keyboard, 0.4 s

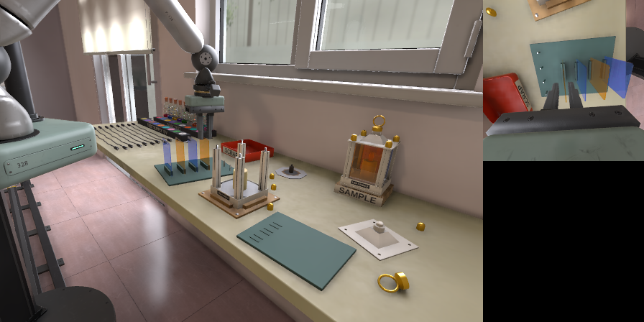R -106 198 796, 0 100 0, -86 0 -51, 17. Base. Camera 1052, 2 33 94, 100 -5 0

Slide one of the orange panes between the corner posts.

> f13
